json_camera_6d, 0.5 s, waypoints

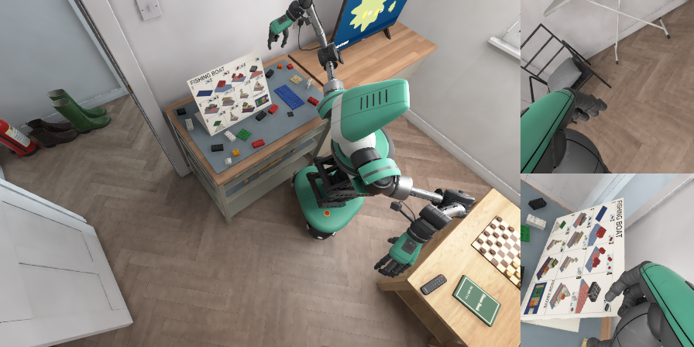R 79 -624 1137, -8 39 92, -94 27 -20, 32, tips 15 14 124, 15 79 125, 6 44 75, -10 40 66, -21 39 59. L 445 288 830, -4 47 88, 58 -71 40, 96, tips 15 12 123, 21 -106 124, 4 -106 125, -13 -107 122, -28 -104 102. Base. Camera 1054, 4 -46 -88
{"right": {"position": [0.079, -0.624, 1.137], "rotation": [0.325, 0.881, -0.345, -0.942, 0.269, -0.201], "gripper": 0.032, "thumb": [0.015, 0.014, 0.124], "index": [0.015, 0.079, 0.125], "middle": [0.006, 0.044, 0.075], "ring": [-0.010, 0.040, 0.066], "little": [-0.021, 0.039, 0.059]}, "left": {"position": [0.445, 0.288, 0.830], "rotation": [-0.813, -0.527, 0.248, 0.582, -0.708, 0.401], "gripper": 0.096, "thumb": [0.015, 0.012, 0.123], "index": [0.021, -0.106, 0.124], "middle": [0.004, -0.106, 0.125], "ring": [-0.013, -0.107, 0.122], "little": [-0.028, -0.104, 0.102]}, "base": [0.000, 0.000, 0.000]}

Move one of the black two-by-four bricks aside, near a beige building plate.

{"right": {"position": [0.105, -0.729, 1.191], "rotation": [0.534, 0.818, -0.213, -0.834, 0.469, -0.289], "gripper": 0.032, "thumb": [0.015, 0.015, 0.124], "index": [0.015, 0.078, 0.125], "middle": [0.007, 0.044, 0.074], "ring": [-0.010, 0.040, 0.066], "little": [-0.021, 0.039, 0.060]}, "left": {"position": [0.445, 0.288, 0.830], "rotation": [-0.813, -0.527, 0.248, 0.581, -0.707, 0.402], "gripper": 0.096, "thumb": [0.015, 0.012, 0.123], "index": [0.021, -0.106, 0.124], "middle": [0.004, -0.106, 0.125], "ring": [-0.013, -0.107, 0.122], "little": [-0.028, -0.104, 0.102]}, "base": [0.000, 0.000, 0.000]}
